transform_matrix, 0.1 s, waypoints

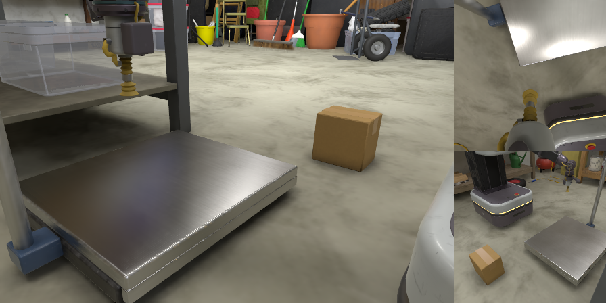R 632 236 337, 0 0 -100, 0 -100 0, 40. Camera 246 494 437, 59 -71 -38, -77 -64 0
matrix: 1.000 0.000 0.000 0.632 0.000 -1.000 0.000 0.236 0.000 0.000 -1.000 0.337; gripper: 0.040

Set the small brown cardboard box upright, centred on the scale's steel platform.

matrix: 1.000 0.000 0.000 0.633 0.000 -1.000 0.000 0.165 0.000 0.000 -1.000 0.337
